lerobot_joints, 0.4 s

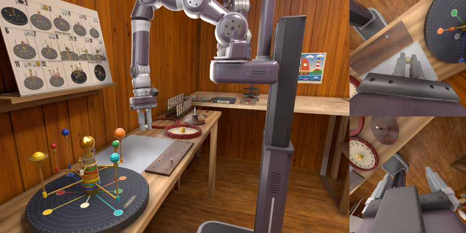R joints 66 12 34 117 0 16 -38, 177 -446 297, 0 0 -100, -47 -88 0, 94. L joints 13 53 14 110 -43 14 -13, 358 294 171, -15 13 -98, 68 74 0, 17. Torso joints 929. Base. Camera -37 1040 426, 33 -91 -24, -94 -34 0
{"right_j1.pos": 65.7, "right_j2.pos": 12.3, "right_j3.pos": 34.3, "right_j4.pos": 117.0, "right_j5.pos": 0.1, "right_j6.pos": 16.5, "right_j7.pos": -37.6, "right_grip.pos": 100, "left_j1.pos": 13.0, "left_j2.pos": 52.9, "left_j3.pos": 13.9, "left_j4.pos": 109.7, "left_j5.pos": -43.3, "left_j6.pos": 13.6, "left_j7.pos": -12.5, "left_grip.pos": 18, "t1.pos": 928.5, "forward.pos": 0.0, "left.pos": 0.0, "turn_left.pos": 0.0}

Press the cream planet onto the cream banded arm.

{"right_j1.pos": 65.7, "right_j2.pos": 12.2, "right_j3.pos": 34.3, "right_j4.pos": 117.0, "right_j5.pos": 0.0, "right_j6.pos": 16.4, "right_j7.pos": -37.5, "right_grip.pos": 100, "left_j1.pos": 24.3, "left_j2.pos": 52.9, "left_j3.pos": 3.5, "left_j4.pos": 108.5, "left_j5.pos": -34.5, "left_j6.pos": 20.8, "left_j7.pos": -44.6, "left_grip.pos": 0, "t1.pos": 928.5, "forward.pos": -0.1, "left.pos": 0.0, "turn_left.pos": 0.0}
